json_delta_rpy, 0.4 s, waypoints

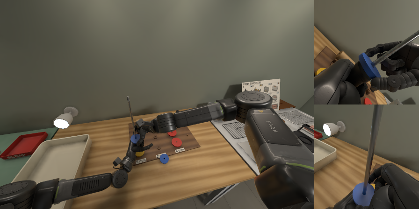R 432 -5 180, -9 49 -87, 98 19 1, 32, tips 15 14 124, 15 76 125, 7 45 63, -10 43 56, -22 42 51. L 448 -63 133, 27 -96 6, -96 -27 -2, 12, tips 7 -4 123, 20 -28 77, 5 -33 71, -9 -31 67, -19 -30 65. Base. Head -15 36. Camera 80 -23 644, 78 -21 -59, -26 -97 0

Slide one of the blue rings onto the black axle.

{"right": {"position": {"x": 0.0, "y": -0.5, "z": -8.9}, "rotation": {"roll": 0.0, "pitch": 0.0, "yaw": -0.1}, "grip": 0.17, "thumb": {"thumb_x": 0.9, "thumb_y": 19.2, "thumb_z": -3.0}, "index": {"index_x": 2.0, "index_y": -17.7, "index_z": -3.7}, "middle": {"middle_x": 0.0, "middle_y": -0.8, "middle_z": 0.6}, "ring": {"ring_x": -0.2, "ring_y": 0.2, "ring_z": -0.3}, "little": {"little_x": 0.7, "little_y": -0.8, "little_z": 0.5}}, "left": {"position": {"x": -0.3, "y": -0.1, "z": -0.9}, "rotation": {"roll": 0.3, "pitch": 0.0, "yaw": 0.0}, "grip": 0.13, "thumb": {"thumb_x": -0.2, "thumb_y": 0.0, "thumb_z": 0.0}, "index": {"index_x": 0.0, "index_y": -0.1, "index_z": 0.5}, "middle": {"middle_x": 0.0, "middle_y": -1.2, "middle_z": -3.1}, "ring": {"ring_x": -0.6, "ring_y": -0.5, "ring_z": -2.3}, "little": {"little_x": 2.2, "little_y": -0.7, "little_z": -2.4}}, "base": {"forward": 0.0, "left": -0.1, "turn_left": 0.0}}
